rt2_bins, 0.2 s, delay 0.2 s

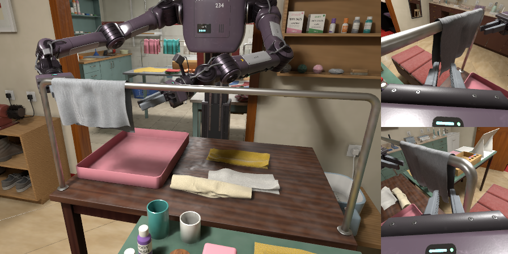R 700 -378 316, 64 71 -30, 74 -67 0, 22. L 699 -107 306, 56 -77 -31, -81 -58 0, 22. Base. Camera 1380 200 510, -91 -22 -35, -24 97 0

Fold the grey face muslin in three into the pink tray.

0 134 135 128 129 128 128 204 133 120 127 128 128 128 203 128 128 128
